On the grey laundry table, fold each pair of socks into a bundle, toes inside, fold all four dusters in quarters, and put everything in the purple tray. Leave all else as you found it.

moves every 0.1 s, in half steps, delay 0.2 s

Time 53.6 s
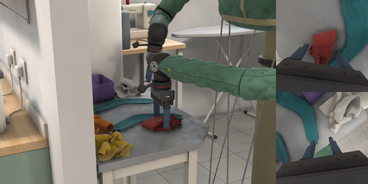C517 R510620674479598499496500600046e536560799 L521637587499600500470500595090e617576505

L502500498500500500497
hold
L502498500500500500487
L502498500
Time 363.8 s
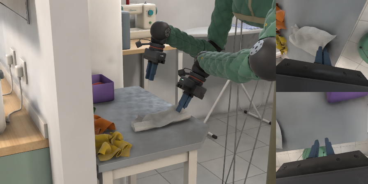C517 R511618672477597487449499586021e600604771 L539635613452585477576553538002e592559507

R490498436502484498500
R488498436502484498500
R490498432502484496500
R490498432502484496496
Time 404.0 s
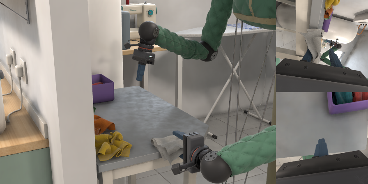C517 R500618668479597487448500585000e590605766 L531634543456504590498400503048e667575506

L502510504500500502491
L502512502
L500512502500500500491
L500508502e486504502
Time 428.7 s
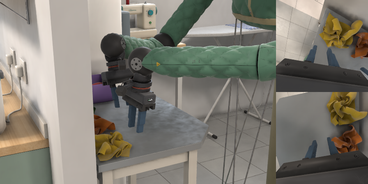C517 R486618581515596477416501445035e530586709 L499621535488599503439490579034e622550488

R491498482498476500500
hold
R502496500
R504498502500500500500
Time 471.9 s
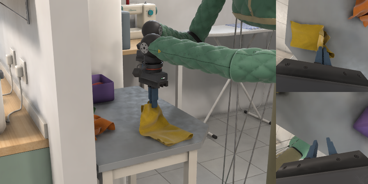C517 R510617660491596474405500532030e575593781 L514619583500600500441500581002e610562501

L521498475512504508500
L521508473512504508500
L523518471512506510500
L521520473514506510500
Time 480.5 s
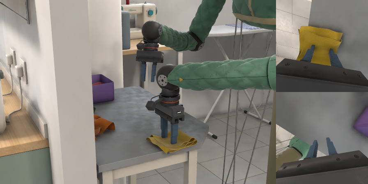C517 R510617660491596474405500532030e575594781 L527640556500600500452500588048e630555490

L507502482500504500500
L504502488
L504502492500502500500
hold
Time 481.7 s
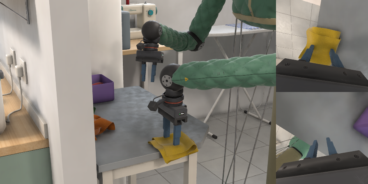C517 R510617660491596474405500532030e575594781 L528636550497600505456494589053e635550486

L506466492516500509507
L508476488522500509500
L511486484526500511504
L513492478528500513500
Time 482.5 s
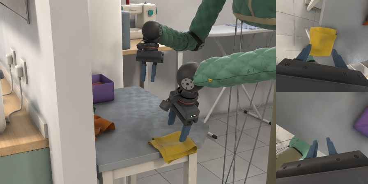C517 R510617660491596474405500532030e575594781 L531627544484593534459462583069e651537479

L517494473528500515505
L515494476530500515500
L511498482530500513504
L508502486530500515500
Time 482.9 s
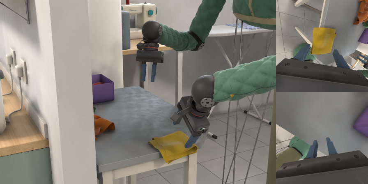C517 R510617660491596474405500532030e575593781 L535626536473579555465439571078e661531477

L506508490530500515505e516530515
L506516494530500515500
L504520494530500515504
L506526494530500515500
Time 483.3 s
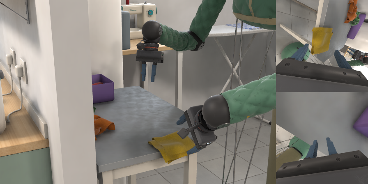C517 R510617660491596474405500532030e575593781 L537628532466562570473422556087e666533478

L506528496530500515505
L506530498532498515500
L504528498531498515504
L502522498530500515500
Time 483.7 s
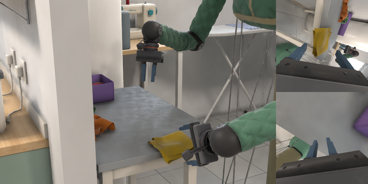C517 R510617660491596474405500532030e575593781 L538634531460541582482409536096e669546485

L502516500528500515500
L502506502516500509500
hold
L500496500
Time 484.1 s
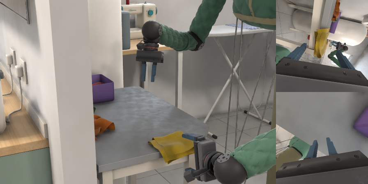C517 R510617660491596474405500532030e575593781 L538639530456518588492402516100e669561495

L502498502500500500500
hold
L500496504e496512510
L496498512502500502500e495524518
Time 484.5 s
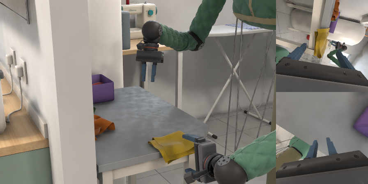C517 R510617660491596474405500532030e575593781 L538639530456517588492401515100e669562496

L493500522506500502500e493532524
L491498530506500502500
L487498536506500504497
L485500539506500504500
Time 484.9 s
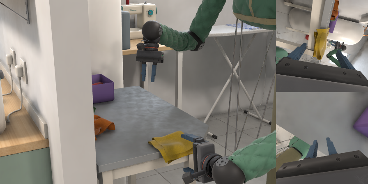C517 R510617660491596474405500532030e575594781 L537639533456514589493401513100e669566499

L485498539508500504500
L487498538508500504500e489536532
L489500534506500502500e493542540
L491498528506500502500e491536536
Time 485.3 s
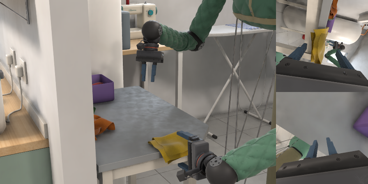C517 R510617660491596474405500532030e575594781 L534639539456509589496400508097e667571503

L493496522506500504493
L495494516
L498492510502500500494
L502492502500500500500
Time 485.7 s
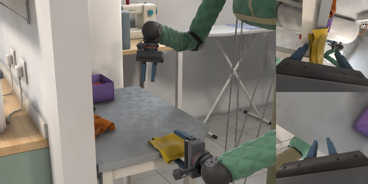C517 R510617660491596474405500532030e575594781 L532640545456504590498400503090e667578509

L504492496500500500494
L504490494
L504490494500500500491
L504492496
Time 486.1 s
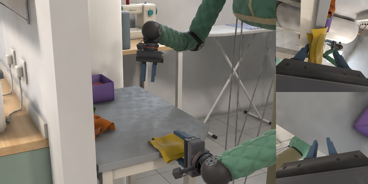C517 R510617660491596474405500532030e575594781 L532639546456503590498400503078e667578509

L504490498500500500489
L504486498
L504476498500500500488
L504474496
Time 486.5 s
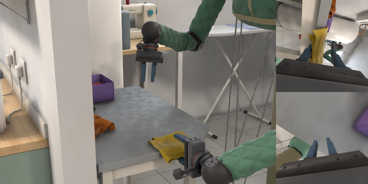C517 R510617660491596474405500532030e575594781 L532639545456504590498400503061e667578509

L504464496504502502486
L504464496
R504496504 L504492504500500500504
R504496504
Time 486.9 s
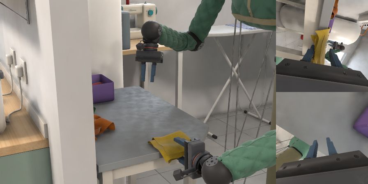C517 R510617660491596474405500532030e575594782 L532641545455507589497400506048e668577509

hold
hold
L500498500
hold
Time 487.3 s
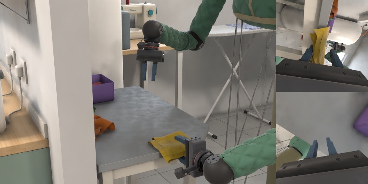C517 R511616660491596474405499532030e575593782 L532640545455508589497400507053e669577509

L500498500
hold
hold
L500498502
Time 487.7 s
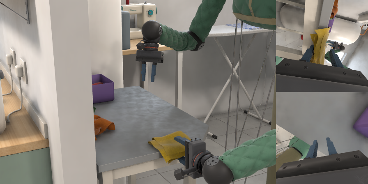C517 R510617660491596474405500532030e575593781 L532641545455506589497400506052e668577509

L500500500502502502503
L500502498
L500502498502502502500
L502498498502500500500
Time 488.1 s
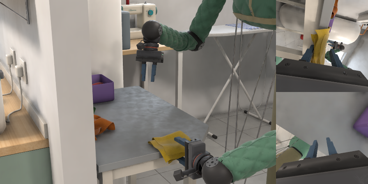C517 R510617660491596474405500532030e575594781 L532641545456505590498400505055e667578510

L502496498502500500500
L502494498502500502500
L502492498502500502500
L502490500
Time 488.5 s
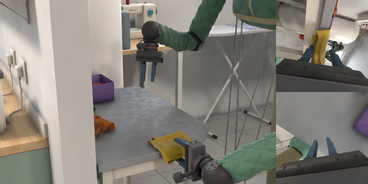C517 R510617660491596474405500532030e575594781 L532641544456504590498400503055e666579510

L500486500500500500496
L500484502
L500484502500500500492
L502484502
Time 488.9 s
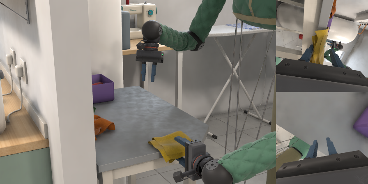C517 R510617660491596474405500532030e575594781 L532640543456503590499400502055e666579510

L502484502500500500496
L502484502
L502486502500500500497
L502488502
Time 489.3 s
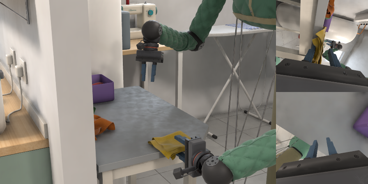C517 R510617660491596474405500532030e575594781 L532637543456503590498400502043e667578509

L500490502
L500492502
hold
hold
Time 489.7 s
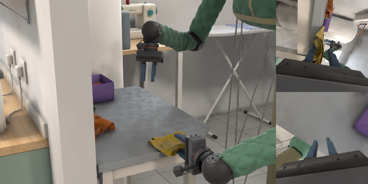C517 R510617660491596474405500532030e575594781 L532635544456503590498400502040e668577509

L502500502500500500492
L502502502500500500485
L502504502
L502506502500500502486e488504500
L500508502e488504500
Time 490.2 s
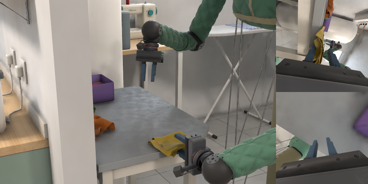C517 R510617660491596474405500532030e575594781 L532636543456503590498400502031e668577509

L500506502500500500491e488506504
L502504502
L502506502500500500495
hold
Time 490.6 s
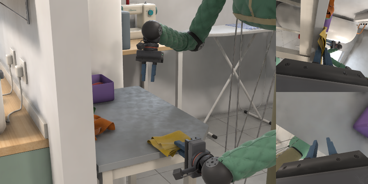C517 R510617660491596474405500532030e575594781 L532638543456502590499400502007e667578509

L502500502
L502500502
hold
hold
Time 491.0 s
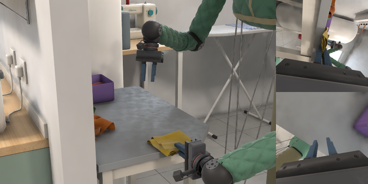C517 R510617660491596474405500532030e575594781 L532639543456502590499400502004e667578510

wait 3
L500494502
hold
L500496502
hold
